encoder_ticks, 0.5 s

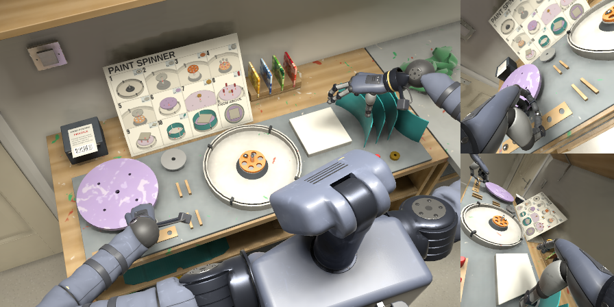R joints 70 75 -68 97 119 -52 -45, 541 -322 179, 15 20 -97, 57 78 25, 96, tips 15 -12 123, 24 105 124, 6 106 125, -10 40 66, -21 39 60. L joints 32 89 -55 140 35 -58 69, 392 318 65, 0 1 -100, -100 -3 0, 4, tips 18 -33 106, 19 -59 108, 6 -45 63, -10 -41 57, -22 -42 51. Torso joints 676. Base. Camera -208 246 1199, 56 -15 -82, -30 -95 -3
2839,2906,1275,3149,3396,1460,1539,96,15,-12,123,24,105,124,6,106,125,-10,40,66,-21,39,60,2407,3062,1418,3638,2445,1390,2837,4,18,-33,106,19,-59,108,6,-45,63,-10,-41,57,-22,-42,51,676,0,0,2048

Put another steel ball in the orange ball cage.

2838,2907,1276,3149,3398,1460,1537,96,15,-12,123,24,106,124,5,106,125,-10,41,66,-21,39,60,2555,2778,1405,3661,2436,1066,2721,0,19,-39,103,20,-52,104,6,-45,63,-10,-43,56,-21,-41,51,677,0,0,2048
